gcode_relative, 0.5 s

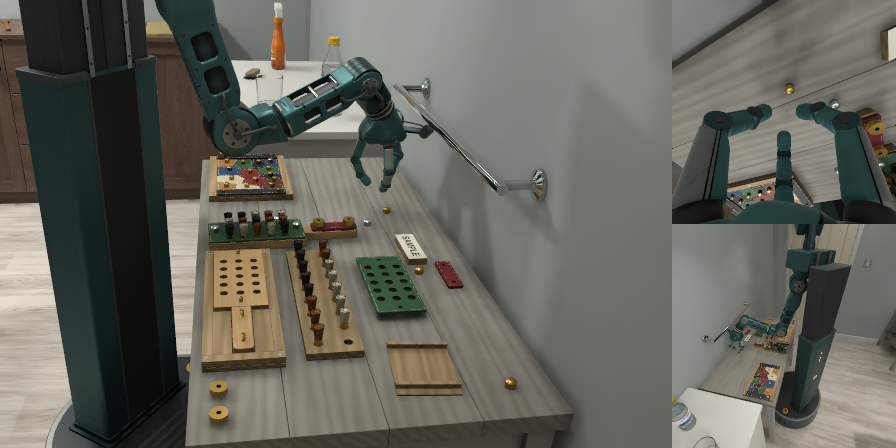R 328 340 69, 0 4 -100, -30 -95 -4, 34, tips 0 -25 152, 22 13 153, -22 13 153. Base. Camera 821 -853 576, -40 81 -43, 89 46 5

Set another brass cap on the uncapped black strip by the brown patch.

G91 G1 X17.7 Y-1.9 Z-28.6 A1.1 B-1.1 C-3.7 S34.4
